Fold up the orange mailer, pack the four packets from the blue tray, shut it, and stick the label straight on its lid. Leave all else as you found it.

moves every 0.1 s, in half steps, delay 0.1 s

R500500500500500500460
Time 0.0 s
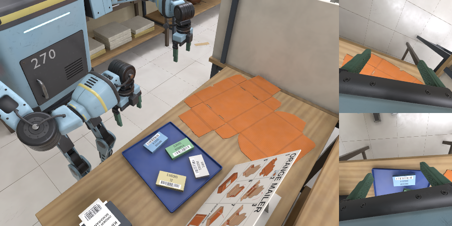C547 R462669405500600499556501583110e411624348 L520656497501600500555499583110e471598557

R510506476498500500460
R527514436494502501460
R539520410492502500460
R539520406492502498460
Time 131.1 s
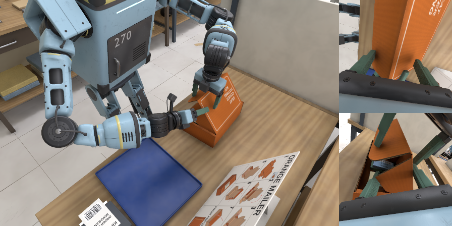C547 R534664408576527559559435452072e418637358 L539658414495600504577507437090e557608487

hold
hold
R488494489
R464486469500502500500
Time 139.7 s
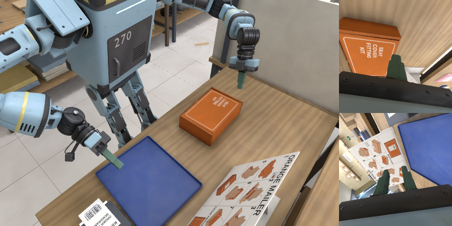C547 R461660339574544448479587543030e364587356 L582661439499592461575475439000e566611536

R400506453472498496500e467474529
R400504453473498494500
R398506452473498494500
R409506457474500496500
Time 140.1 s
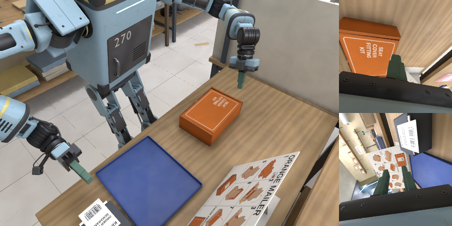C547 R438662329576529441482595524030e356580363 L582661439499592461575475439000e566611536

R444502475484500498500
R481500492
hold
hold
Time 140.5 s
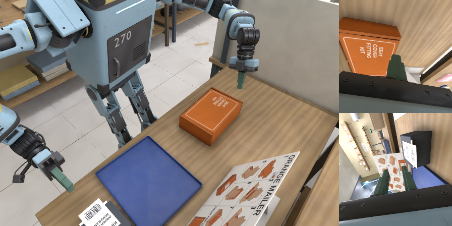C547 R428662324576522439483597515030e356579364 L582661439499592461575475439000e566611535

hold
hold
R502500500
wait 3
R504530501500502500500
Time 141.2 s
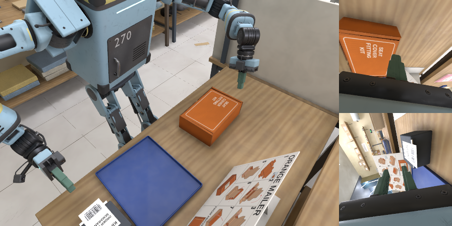C547 R428662324576522439483597515030e356579363 L582661439499592461575475439000e566611535

R508558500500504498500
R511568496500504500500
R514562491500504500500
R525548481
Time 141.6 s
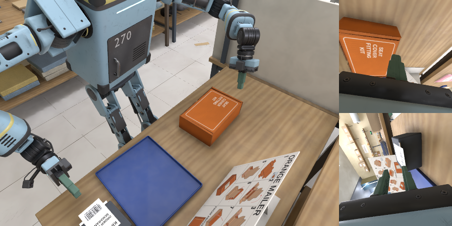C547 R430674323575522437484598515030e362588358 L582661439499592461575475439000e566611535

R535532471500502500500
R538520468
R531512472
R518506484
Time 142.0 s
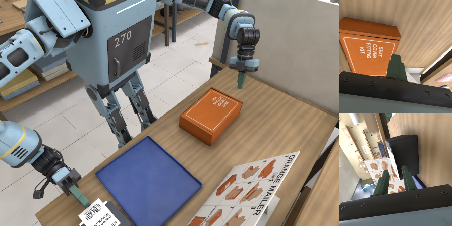C547 R437680317574522436484598515030e368596354 L582661439499592461575475439000e566611535

hold
hold
hold
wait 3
R498500502
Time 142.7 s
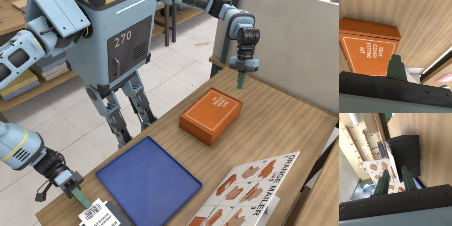C547 R439681316574522436484598515030e370597354 L582661439499592461575475439000e566611535

hold
R500500500
hold
R502500498
R505502495
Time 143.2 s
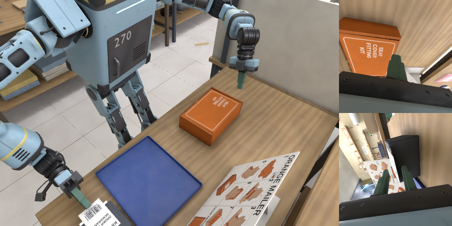C547 R438681316574522436484598515030e369597354 L582661439499592461575475439000e566611535

R508502494
hold
hold
hold
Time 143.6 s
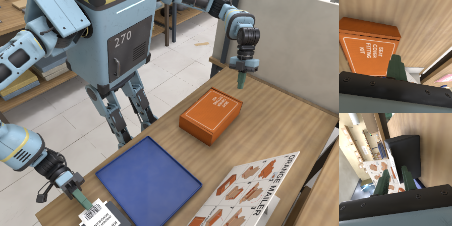C547 R440681315574522436484598515030e370598353 L582661439499592461575475439000e566611535

R498500500500500500470
hold
hold
hold
R500502500
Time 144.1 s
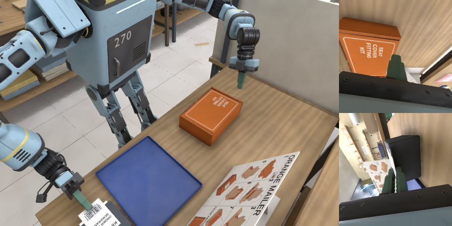C547 R439681315574522436484598515002e370598353 L582661439499592461575475439000e566611535

hold
R498498502 L500500498
R497480503
R490450510
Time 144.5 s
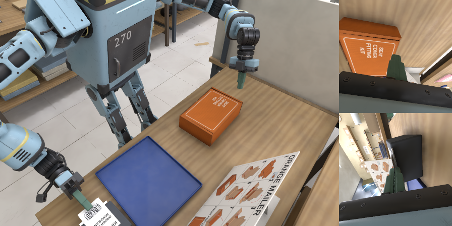C547 R439680315574521436485598515000e370597354 L582662439499592461575475439000e566611535

R477424521
R485420538498498500500
R510432556e462460531
R538456566498498498500
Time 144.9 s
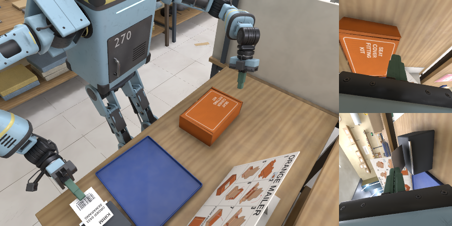C547 R436666320574522436484598515000e361586359 L582661439499592461575475439000e566611535

R562480569
R577494569498500498500
R581498569498500498500
R581500569498498498500
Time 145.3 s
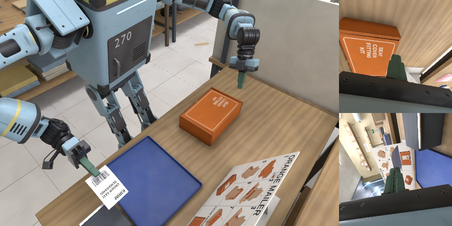C547 R448660335575520437485598514000e362588358 L582661439499592461575475439000e566611536

R582500572498498498500
R580500571
R581498569498500498500e581570475
R581498569e593570480
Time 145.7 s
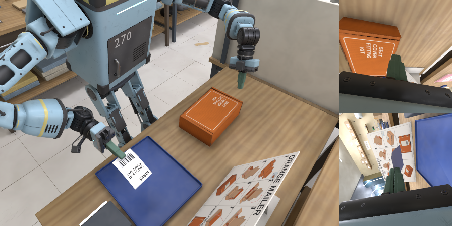C547 R466660351575519437486598513000e375602351 L582661439499592461575475439000e566611536

R581498569e597570487
R581500569500498498500e599570498
R580500571e601568508
R580498571498500498500e603564517
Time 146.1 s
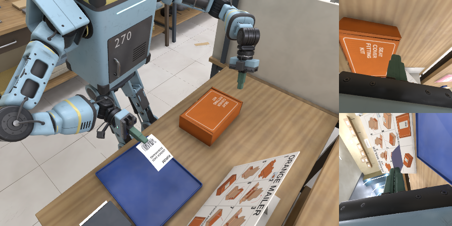C547 R484660366576518438487598512000e396617348 L582662439499592461575475439000e566611535

R580498571e605562526
R579500569e599554533
R579498569498498498500e598548540
R579498569e594542546
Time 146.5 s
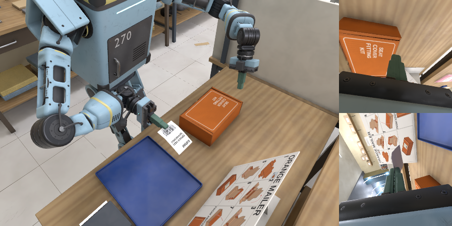C547 R502659382576516438488599511000e419631354 L582662439499592461575475439000e566611535

R581500569e591538553
R581498569e587530559
R580498571500498498500e584524562
R578500571498498498500e578520565
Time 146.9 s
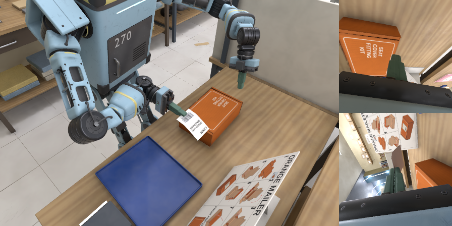C547 R520659397577515438489599510000e439639366 L582661439499592461575475439000e566611535

R578498571e575514568
R576500570e568510571
R576502572500498500500e565508576
R551510565e545508565
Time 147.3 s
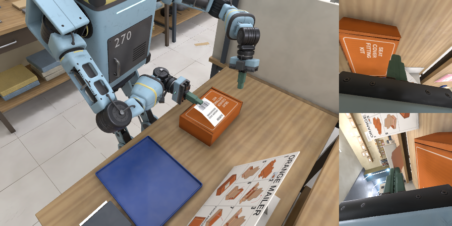C547 R537659413578513438491599509000e456643381 L582661439499592461575475439000e566611535

R511522554503498503500
R488524534505498505500
R489514514
hold
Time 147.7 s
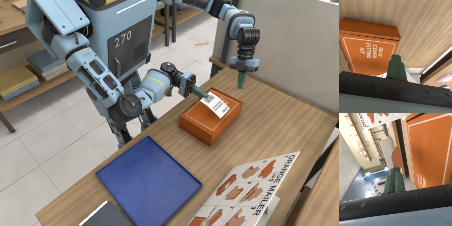C547 R542663425578516439488599511000e462645392 L582661439499592461575475439000e566611535

R500502500
hold
R498510502502500502500 L487504487502500500500
R495526503506500508500 L459512462506500501500
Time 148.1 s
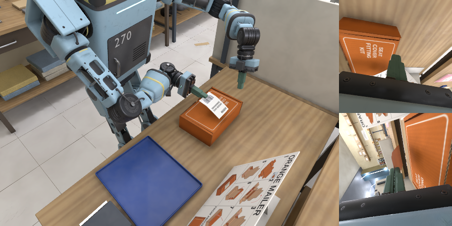C547 R542663425578516439488599511000e462645392 L582661439499592461575475439000e566611535

R493538503510500510500 L441516444510500502500
R493542505510498510500 L438518439510500500500
R490542508508498510500 L437518441510500500500
R490540510506500508500 L439516443510500502500
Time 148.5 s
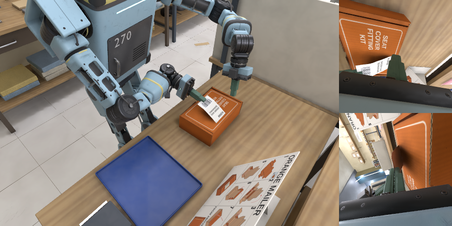C547 R541670426577525441482597517000e459648393 L571665428498594467575480437000e565614523

R492530508e498506508 L441522444510500502500e488506426
R495514503502500502500 L444532448510498500500
L457542462
R500498500 L478550481502500500500
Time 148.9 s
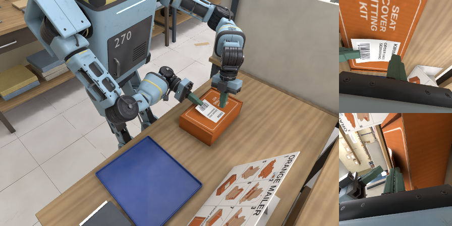C547 R539677427576529442478596519000e458649394 L558670416497597474576485437000e562616507

L493544496
L498528502
L500518500
L500516500
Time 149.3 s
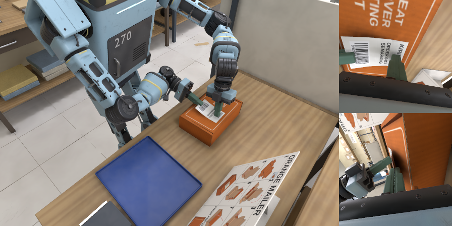C547 R539676427576530442478595520000e458649394 L555679414497597475576486436000e560620504

L500518500
hold
hold
R500500500500500500514
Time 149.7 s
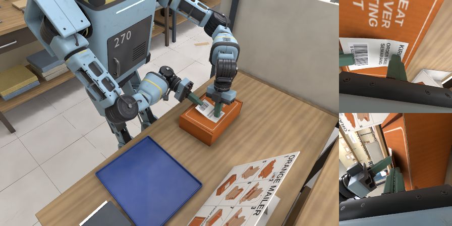C547 R539676427576529442478596519000e458649394 L555679414497597475576486437000e559621504

hold
hold
hold
R486494507502500500500
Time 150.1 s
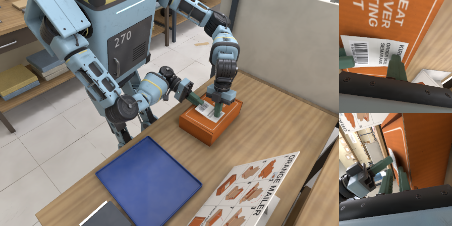C547 R539677427576529442478596519014e458649394 L555679414497597475576486437000e559621504

R463484518
R441476505505500503500
R428472472512500509500
R432474438516500512500e448486423 L497506503
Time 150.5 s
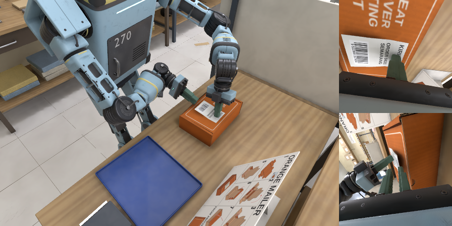C547 R531673430575532443476595522014e455651393 L555679414497597475576486437000e559621504

R445478418516498512500e442474409 L494484507
R457480406516498512500e437466408 L480474518
R464482404516500512500e429458412 L462478532
R466482404516500512500e428450418 L462500534
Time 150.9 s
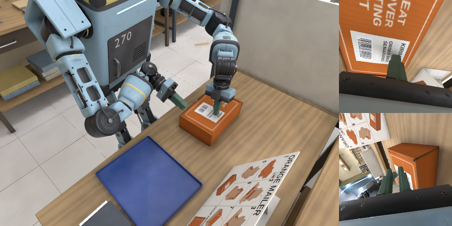C547 R518668413572546448467589533014e442646374 L553676415497597475576486436000e560620506

R467484400516500512500e421442421 L479518522
R474492424512500509500e437454443 L490528508
R489494465 L498522500
R497500493 L500518500
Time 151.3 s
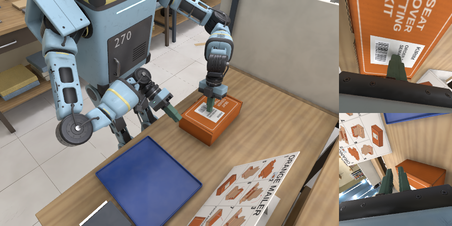C547 R511665394569557454460582542014e427635358 L548679420497597475576486436000e560622510

hold
L499500504
L494480507
L482472518
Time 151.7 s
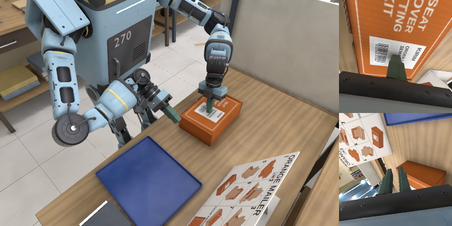C547 R511665393568557454460581543014e426635358 L548679420497597475576486436000e560622510

L464480533
L460502534
L477518519
L492526506
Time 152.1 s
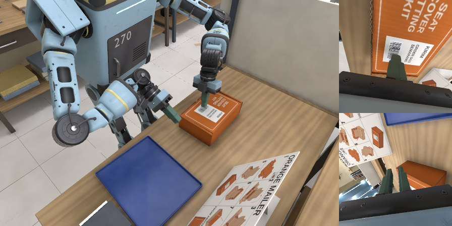C547 R511665393568557454460581542014e426635358 L541676426497597475576486437000e561622515

L498526502e498504500
L498520500
hold
L500498500
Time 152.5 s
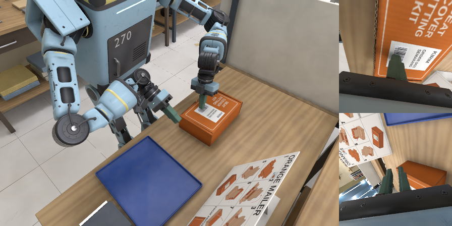C547 R511665393568557454460581542014e426635358 L540680427497597475576486437000e561623515

L500476500
L500466500
L500478500
hold
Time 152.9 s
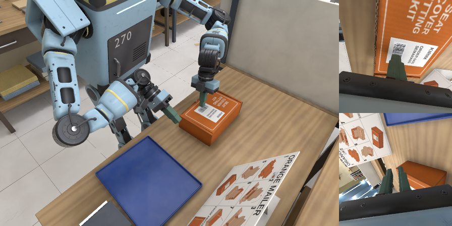C547 R511665393568557454460581542014e426635358 L540676427497597475576486436000e562621515

hold
hold
L500500500
R499502496503500503540 L502494502500500498540
R491510475515500516540 L508460508498500491540
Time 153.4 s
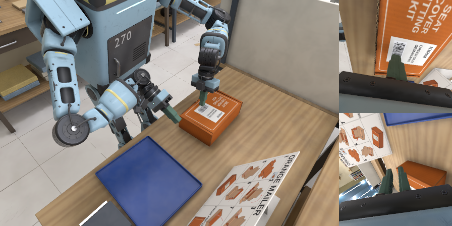C547 R511665393568558455460581543014e426635358 L540675427497597475576486436000e562621515

R482516453526502528540 L520426519495498485540
R476518443533502536540 L543430538494498482540
R474520443534502538529 L563450557496498483540
R476520443535504537500 L571462567496498483540
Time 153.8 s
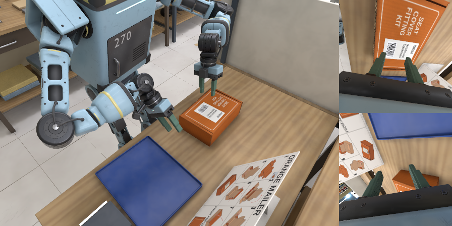C547 R507668383552579467445561558068e420627352 L547662433508595472574475438052e565615520

R476520443535504537500 L573462568494496480531
R476524450535502537500 L573464568494496480500
R479530456535502537500 L568466562496498483500
R482548463532502532500 L541480538e497474549
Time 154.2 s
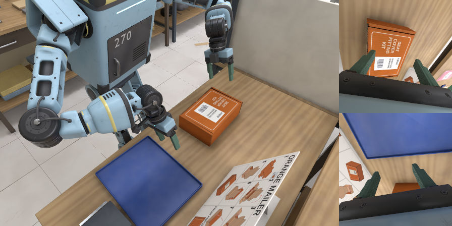C547 R502673371528596489435527571076e416619347 L563653448523592468571462441090e566608539

R486564470527500525500 L514494511498500498500
R490568481518500518500
R495556495511500513500
R498532502
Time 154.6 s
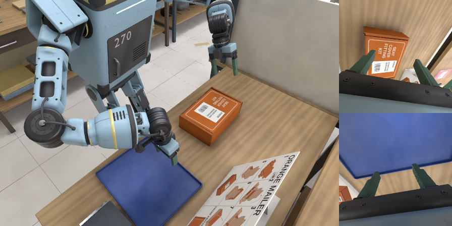C547 R500686365510599507432502574076e418620348 L566652451525591467570459441090e566605545

R500510502502500502500
hold
hold
R503520503
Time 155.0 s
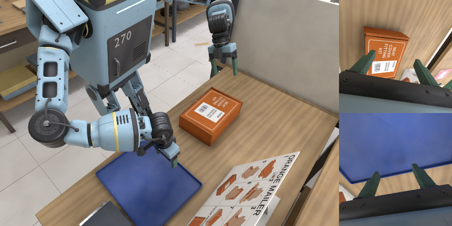C547 R499688366508599509432499574076e420622349 L566652451525591467570459442090e566605545

R508538508
R518544518e524518512
R531540527e534518514
R543524538500502500500
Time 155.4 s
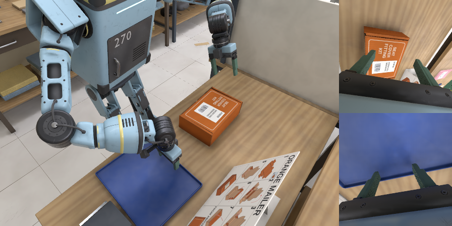C547 R502696368508599509432499574076e423625351 L566652451525591467570459441090e566605545

R553508547500504500500
R558502550500504498500
R558500550500504498500
R555500547500506500500
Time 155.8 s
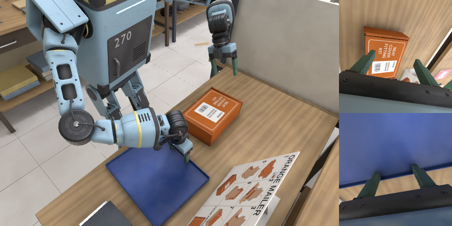C547 R514698378509599509434499575076e434629356 L566652451525591467570459442090e566605545

R552500544
R541500538500504500500
R529496527
R512474511
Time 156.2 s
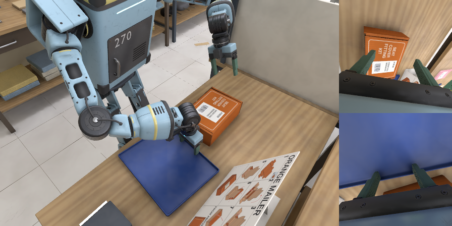C547 R524698387508599508437499577076e445631362 L566652451525591467570459442090e566605545

R497446495498500498500
R489424487495502495500
R484416488494502492500e481462467
R482412490492500492500
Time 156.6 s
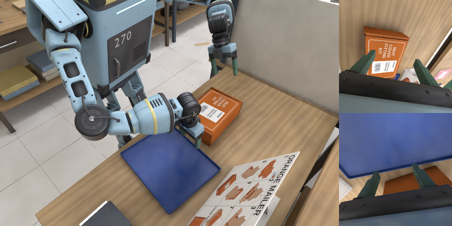C547 R523685387512599506437503578076e445628359 L566652451525591467570459442090e566605545

R475414492489500493500
R469426499486498489500
R464436506482494482500
R456442513478492479500
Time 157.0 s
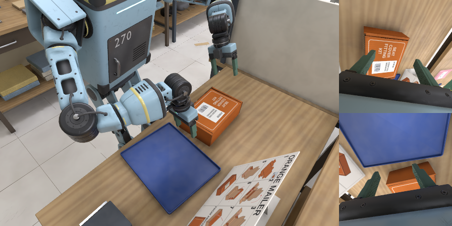C547 R517668386520598496437516576076e439620353 L566652451525591467570459442090e566605545

R451448516478492479500
R449450515478490479500
R451454516480492481500
R471472510488496489500
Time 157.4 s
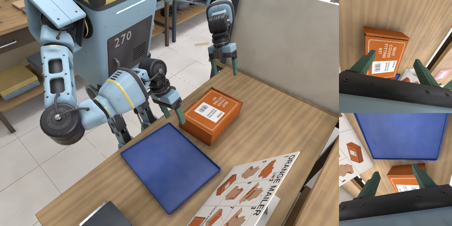C547 R506656389537591482437539567076e430617349 L566652451525591467570459442090e566605545

hold
hold
hold
R500500500
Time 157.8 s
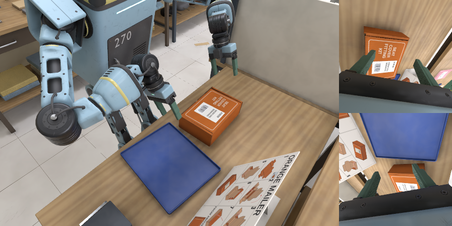C547 R504654390540589479438543565076e428616348 L566652451525591467570459442090e566605545

hold
hold
hold
hold
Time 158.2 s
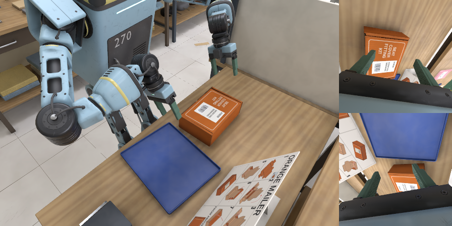C547 R504654390540589479437543565076e428616348 L566652451525591467570459442090e566605545

hold
hold
hold
hold
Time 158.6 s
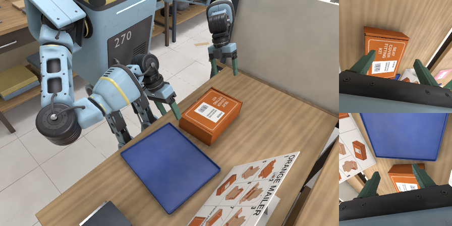C547 R504654390540589480437543565076e428616348 L566652451525591467570459442090e566605545

done
